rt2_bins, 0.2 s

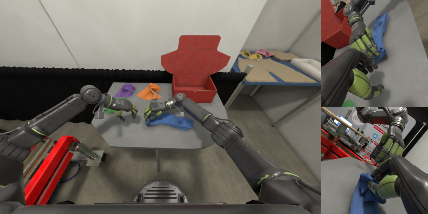R 483 73 832, -19 58 -79, -18 77 61, 1, tips 20 44 122, 22 62 127, 4 58 126, -13 51 121, -27 53 109. L 452 177 879, 0 0 -100, -37 93 0, 40, tips 15 -19 124, 21 -75 125, 4 -74 125, -13 -75 122, -28 -77 109. Base. Head 0 48. Camera 102 2 1361, 67 0 -74, 0 -100 0

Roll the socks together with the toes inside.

0 128 128 121 136 125 122 255 128 128 128 128 128 128 128 128 128 128 128 128 128 128 128 128 128 128 128 128 128 148 128 128 128 128 128 128 128 128 128 128 128 128 128 128 128 128 128 128 128 128
